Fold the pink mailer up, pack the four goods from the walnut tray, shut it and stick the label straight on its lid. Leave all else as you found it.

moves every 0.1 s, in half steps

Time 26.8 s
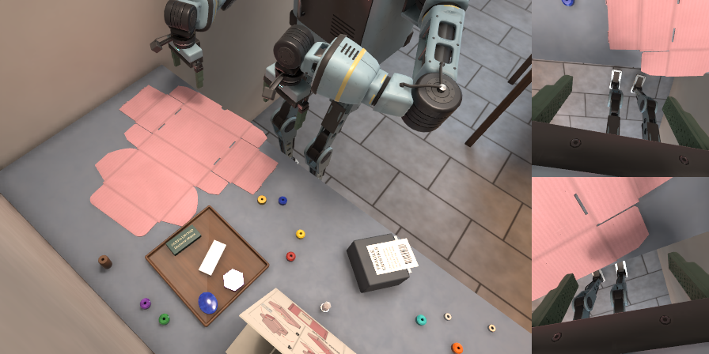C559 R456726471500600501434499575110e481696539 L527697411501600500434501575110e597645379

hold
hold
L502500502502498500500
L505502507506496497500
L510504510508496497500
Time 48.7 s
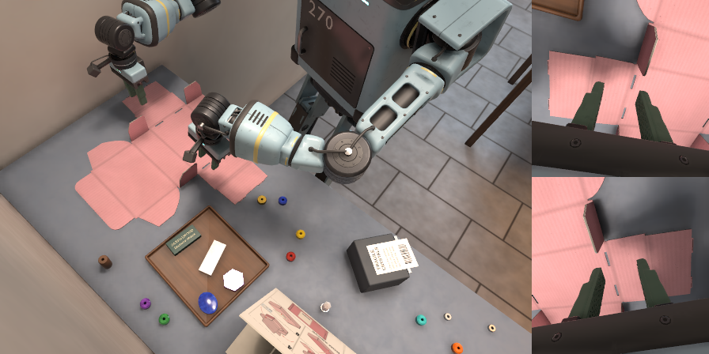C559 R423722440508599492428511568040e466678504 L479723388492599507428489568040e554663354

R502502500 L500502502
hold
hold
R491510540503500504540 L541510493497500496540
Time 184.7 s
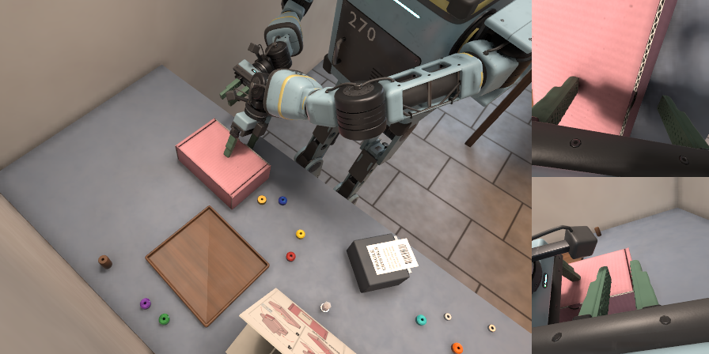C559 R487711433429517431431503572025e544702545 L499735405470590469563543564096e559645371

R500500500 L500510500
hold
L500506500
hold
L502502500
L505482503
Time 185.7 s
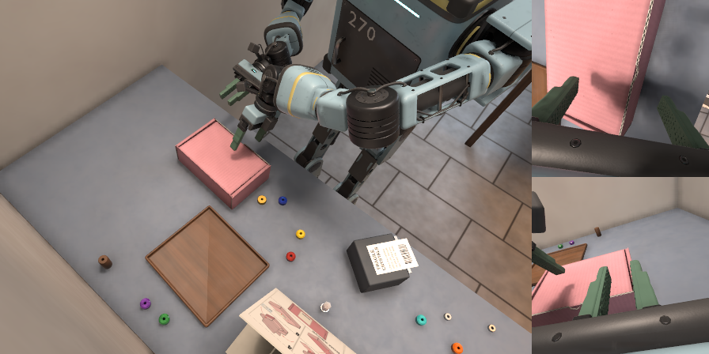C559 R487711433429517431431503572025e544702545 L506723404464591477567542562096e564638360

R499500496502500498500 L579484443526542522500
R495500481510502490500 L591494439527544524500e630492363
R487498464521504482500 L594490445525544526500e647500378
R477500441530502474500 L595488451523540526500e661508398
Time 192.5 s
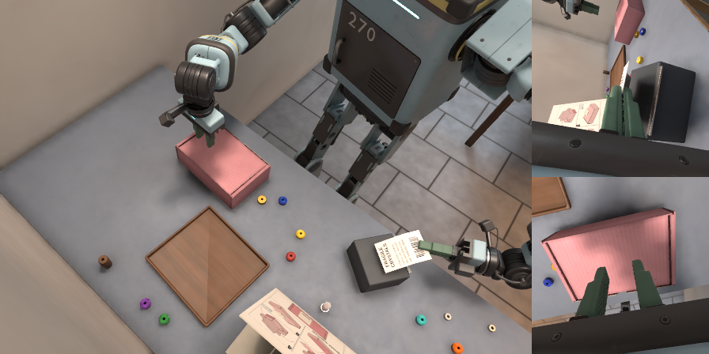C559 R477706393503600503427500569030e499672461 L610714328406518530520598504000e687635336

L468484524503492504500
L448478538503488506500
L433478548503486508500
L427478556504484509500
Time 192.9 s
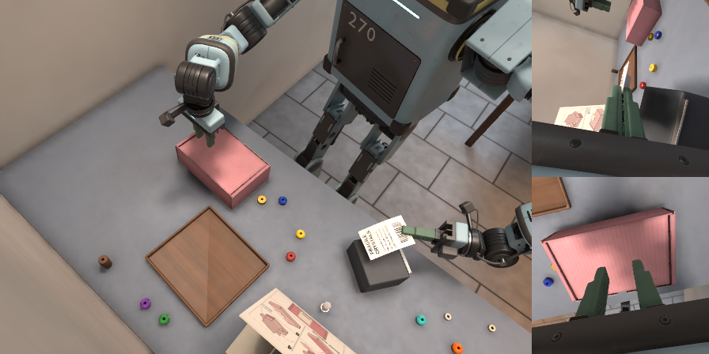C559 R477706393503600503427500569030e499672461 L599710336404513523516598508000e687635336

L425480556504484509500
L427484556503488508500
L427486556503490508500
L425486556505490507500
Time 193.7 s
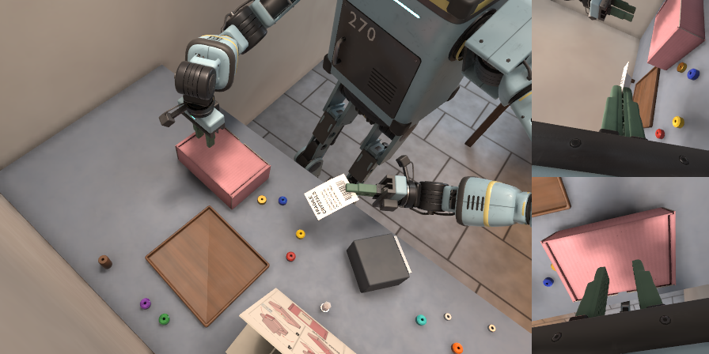C559 R477706393503600503427500569030e499672461 L564704362400501506502599516000e669650327

L424498554503496504500e421554488
L422504554504496501500
L422504554504496501500
L424504552502496500500
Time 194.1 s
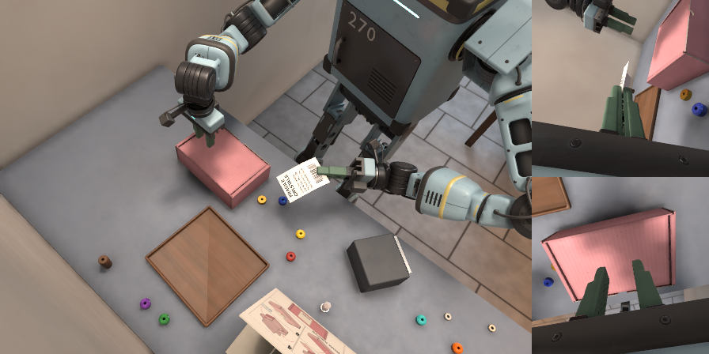C559 R477706393503600503427500569030e499672461 L547704373400499503499598519000e651663326

L422508554502496498500
L422510552501496496500e410546518
L424512552501494494500e408540522
L422512550499492492500e408538529
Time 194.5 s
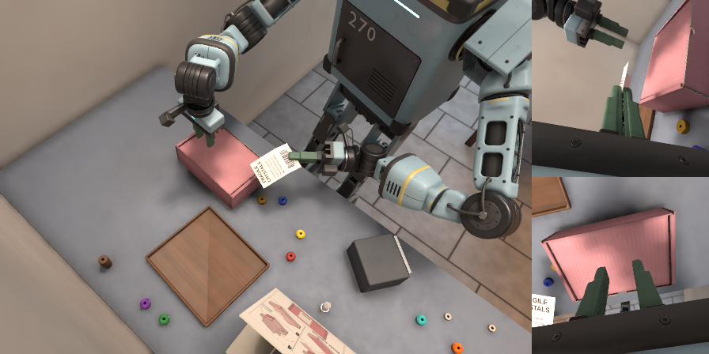C559 R477706393503600503427500569030e499672461 L529707385400502499502598519000e631673329

L424514550498492490500
L424512550500490490500
L422512550500488488500
L422514550498486488500
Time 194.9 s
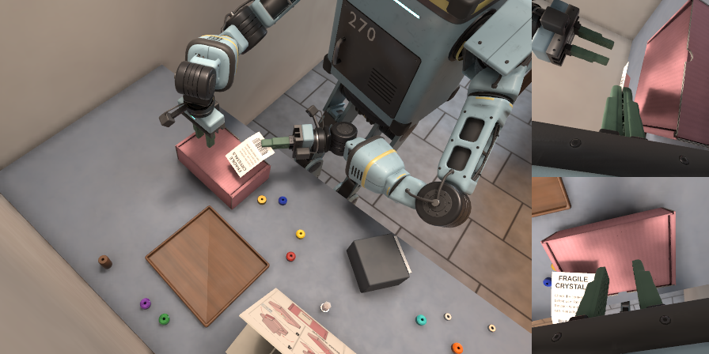C559 R477706393503600503427500569030e499672461 L512710396401510491508598519000e612681339

L423512548496484489500
L425512548496482487500
L427512547498482486500
L440512539498484488500
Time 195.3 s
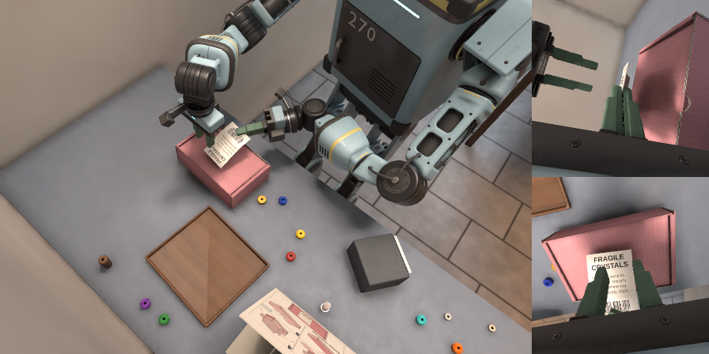C559 R477706393503600503427500569030e499672461 L496712406404519478515597518000e594686354

L460510525499488492500
L480506512499494496500e476498525
hold
hold
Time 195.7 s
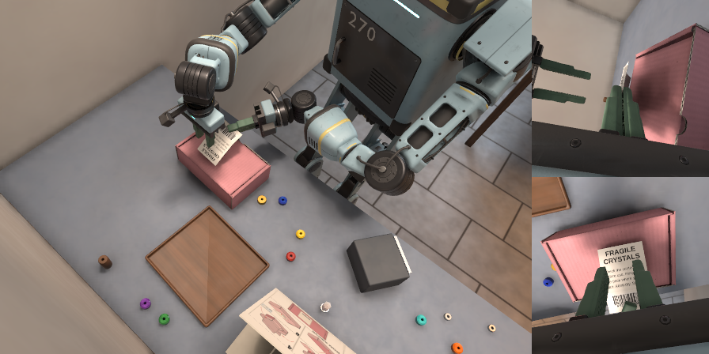C559 R477706393503600503427500569030e499672461 L492714408406521474517597518000e588686361

hold
R500518500e497500505 L498510498
R500534500e494500509 L495520497
R498540500e497506509 L495526497
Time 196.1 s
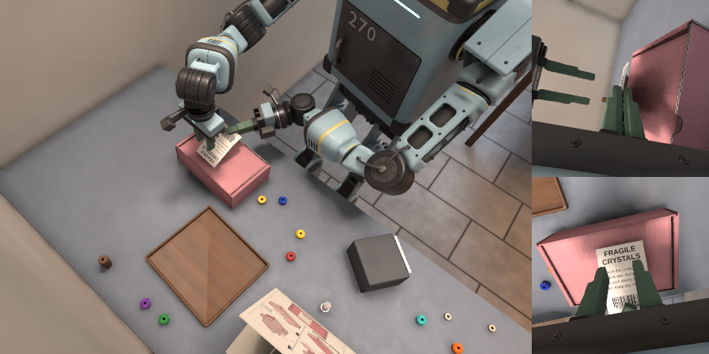C559 R477711393503600503427500569030e499672462 L491716408406521474517597518000e588687361

R498538500e503510504 L495526497
R500538500 L497524496
R500536498 L497522496
R500530498500502500500 L500520500
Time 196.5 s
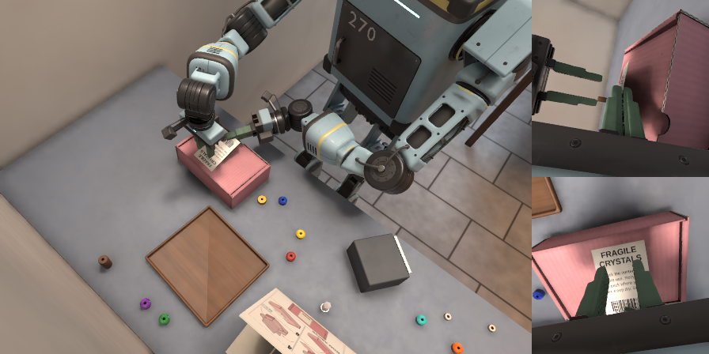C559 R476719393503600503427500569030e500675463 L490722407406521474517597518000e588688363

R500524500 L500516500
R500524500
R500526500
R500528500
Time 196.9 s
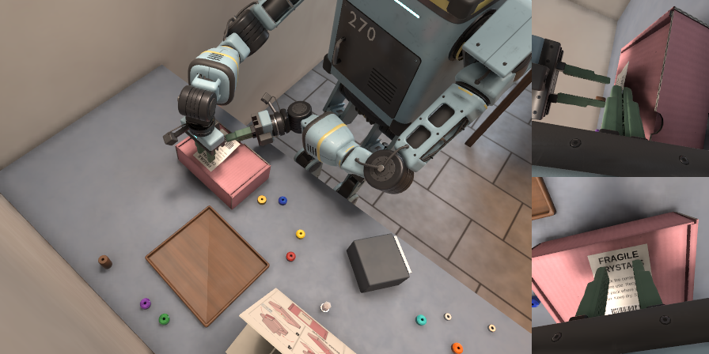C559 R476724393503600503428500569030e501676463 L490723407406521474517597518000e589689364

R500528500
R500522500
R500516500
hold
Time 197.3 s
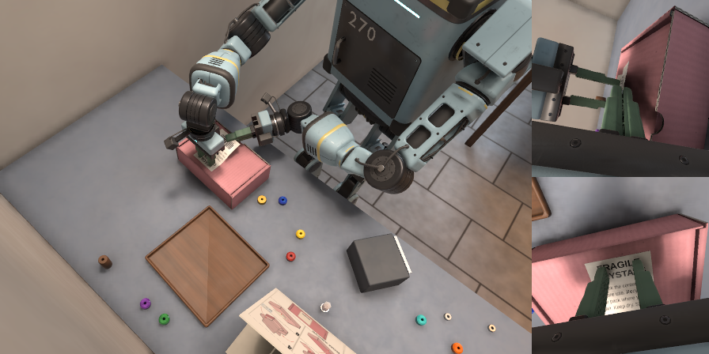C559 R476728393503600503428500569030e502677463 L490723407406521474517597518000e589689364

hold
L500500500500498500522
hold
hold
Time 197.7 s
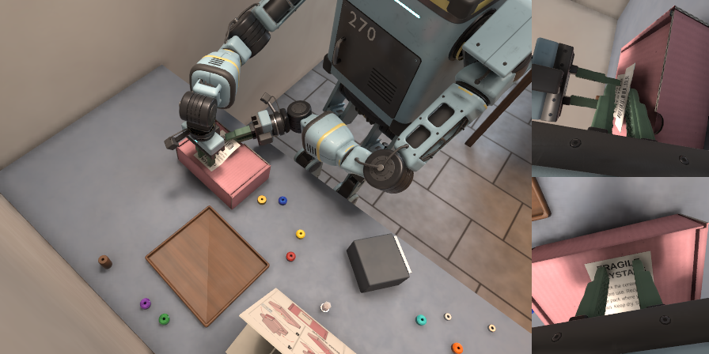C559 R476728393503600503428500569030e502677463 L490723407406521474517597518014e588689364

L500500500
L502500500
L513496502
L527490501
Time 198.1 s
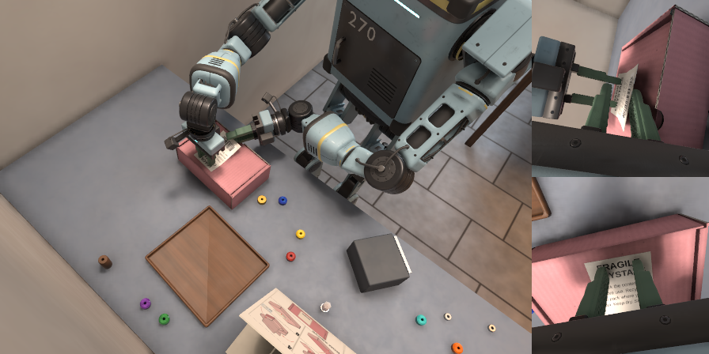C559 R476728393503600503428500569030e502678463 L492722407406521473517597518022e589689364

L542480497500502500500
R500502500 L550470485
R500494500 L546464476
R503484504 L539462467
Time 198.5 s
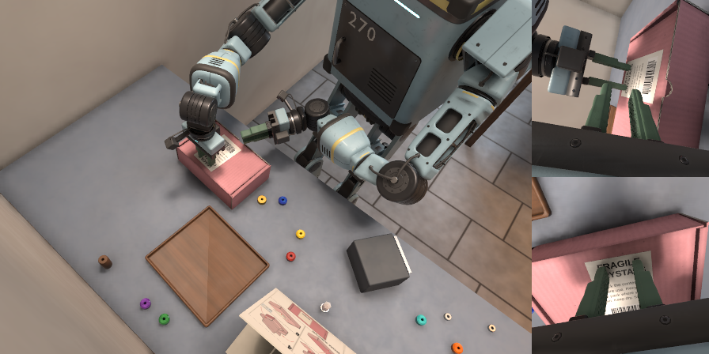C559 R477728393503600504428500569030e502678463 L501717405406522474517597518022e595689356

R515482518 L534458462
R530492531 L531458460
R525512526 L527460457e524470453
R512524512 L523460455e512458453
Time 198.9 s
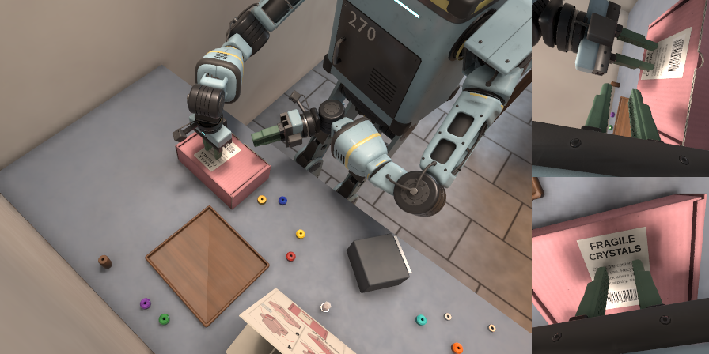C559 R481727398503600503428500569030e502682469 L509707395406521474517597518022e601683346

R505520503 L516468463e503454459
R500508500 L512478474e503466473
R500496500 L506488487
R503484504
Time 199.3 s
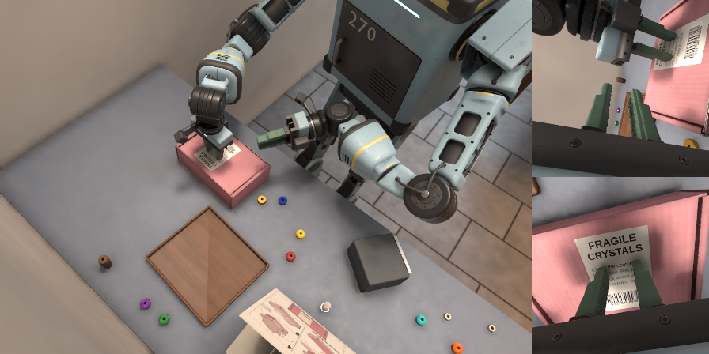C559 R482728398503600504428500569030e502682469 L511703390406521474517597518022e602676339

R515482518
R528492530
R525512526
R512522512
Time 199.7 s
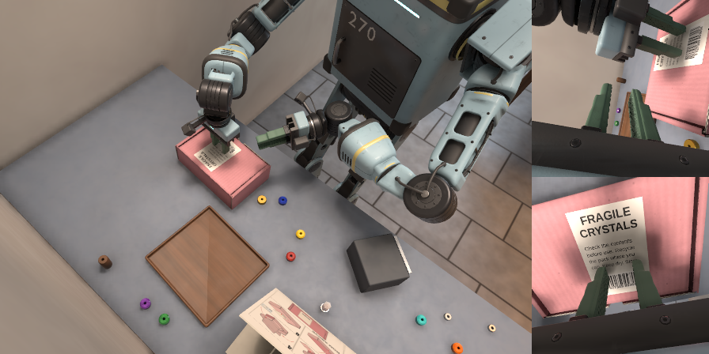C559 R486727403503600503428500569030e502686474 L511702390406521474517597518022e602676339

R503520504
hold
R500496500
R502484502e491492504
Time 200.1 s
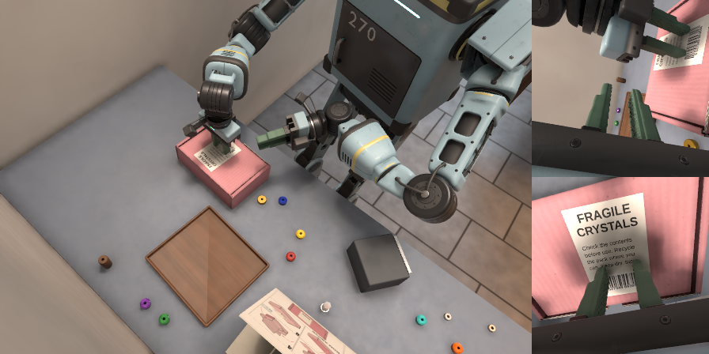C559 R486728403503600504428500569030e503687475 L511703390406521474517597518022e602676339

R517482515e482492524
R530492531e479494540
R525512528e484496535 L500500500
R513522514e493498519
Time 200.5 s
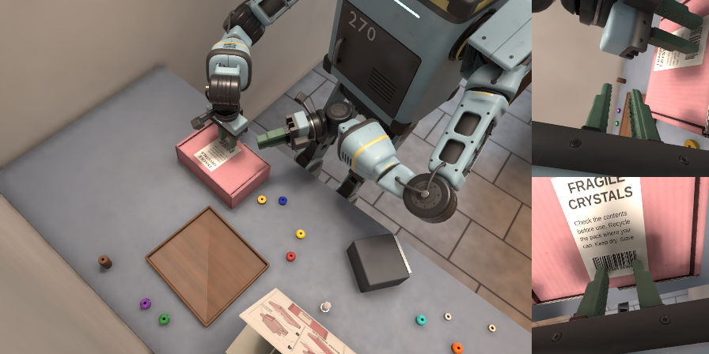C559 R491728408503600503428500569030e499685481 L511702390406521474517597518022e602676339

R503520504
hold
R500494498 L500502500
R498474498e485484497
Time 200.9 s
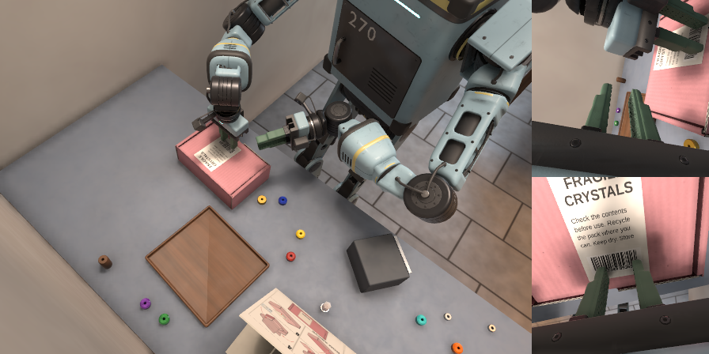C559 R491728408503600504428500569030e499685482 L511703390406521474517597518022e602676339

R495448495e469460495
R493432493e460444493
R490428490e459436489
R486430488e463432486
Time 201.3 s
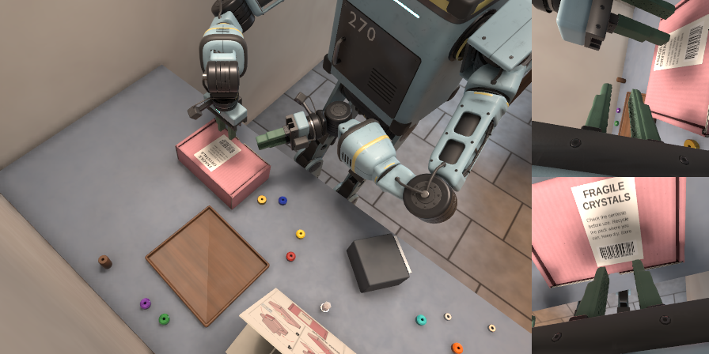C559 R489713407503600503428500569030e491674481 L511703390406521474517597518022e602676339

R483430485e467428484
R485434482e473428483
R485448484e479440485
R488460488e486454488
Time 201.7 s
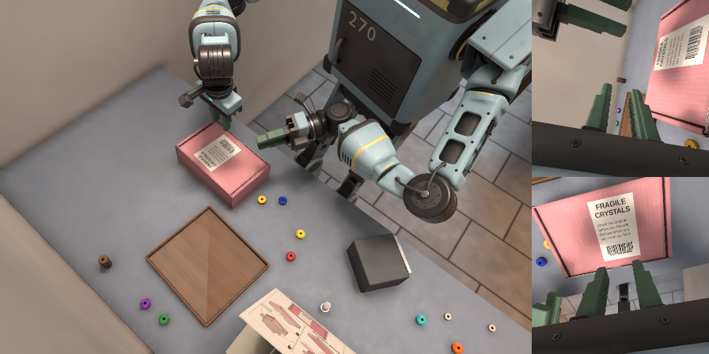C559 R486700403503600503428500569030e485659478 L511703390406521474517597518022e602676339

R493480495e493474493
hold
hold
hold
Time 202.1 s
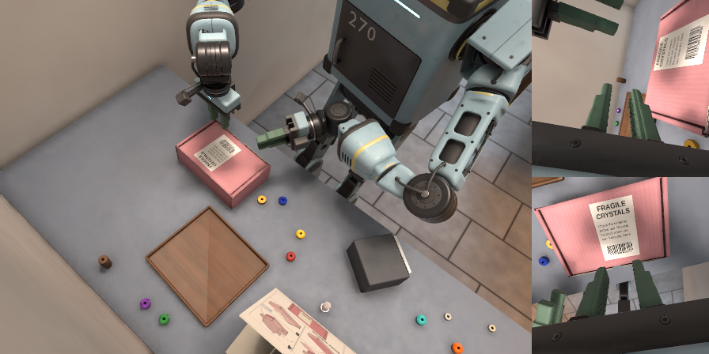C559 R486699403503600503428500569030e484656477 L511703390406521474517597518022e602676339

hold
hold
hold
hold
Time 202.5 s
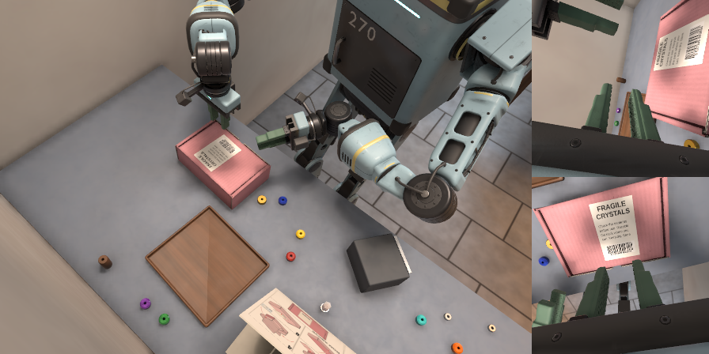C559 R486699403503600503428500569030e484656477 L511703390406521474517597518022e602676339

hold
hold
hold
hold
